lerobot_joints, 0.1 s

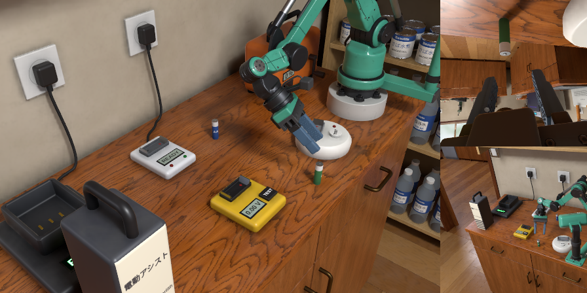R joints 10 39 135 42 109 63, 324 56 93, -21 68 -70, -92 -38 -9, 40. Camera 952 360 565, -62 -53 -58, -64 77 -2
{"j1.pos": 10.3, "j2.pos": 38.6, "j3.pos": 134.7, "j4.pos": 41.9, "j5.pos": 109.0, "j6.pos": 62.7, "grip.pos": 53}

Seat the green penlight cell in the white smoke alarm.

{"j1.pos": 12.3, "j2.pos": 43.7, "j3.pos": 139.8, "j4.pos": 46.8, "j5.pos": 108.7, "j6.pos": 70.5, "grip.pos": 53}
